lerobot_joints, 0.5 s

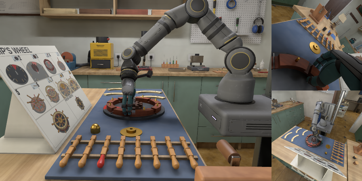R joints 21 36 24 100 35 47 -107, 482 102 40, -1 3 -100, 16 99 3, 33, tips 13 16 105, 18 62 105, 3 62 105. Torso joints 578. Base. Camera 450 808 268, 1 -98 -21, -100 -2 1
{"j1.pos": 21.1, "j2.pos": 36.2, "j3.pos": 23.9, "j4.pos": 100.5, "j5.pos": 34.9, "j6.pos": 46.9, "j7.pos": -107.2, "grip.pos": 41, "thumb_x.pos": 12.7, "thumb_y.pos": 16.1, "thumb_z.pos": 104.8, "index_x.pos": 17.8, "index_y.pos": 61.9, "index_z.pos": 105.1, "middle_x.pos": 3.1, "middle_y.pos": 62.1, "middle_z.pos": 105.4, "t1.pos": 578.1, "forward.pos": 0.0, "left.pos": 0.0, "turn_left.pos": 0.0}

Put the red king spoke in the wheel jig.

{"j1.pos": 21.4, "j2.pos": 30.9, "j3.pos": 24.2, "j4.pos": 100.0, "j5.pos": 34.4, "j6.pos": 51.6, "j7.pos": -103.4, "grip.pos": 42, "thumb_x.pos": 12.9, "thumb_y.pos": 16.0, "thumb_z.pos": 104.8, "index_x.pos": 17.7, "index_y.pos": 62.3, "index_z.pos": 105.1, "middle_x.pos": 3.1, "middle_y.pos": 62.2, "middle_z.pos": 105.4, "t1.pos": 578.1, "forward.pos": 0.0, "left.pos": 0.0, "turn_left.pos": 0.0}
